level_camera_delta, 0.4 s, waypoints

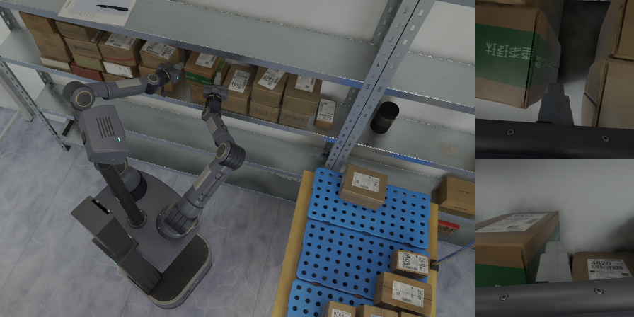R -58 1359 1194, 12 -5 99, 99 -1 -12, 0. L -236 1354 1249, 49 34 80, -86 7 50, 0. Base. Camera 2583, 2 87 49, 100 -2 0

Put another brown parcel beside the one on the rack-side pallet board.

R509500550500500500501 L509500506500500500501 B500500500
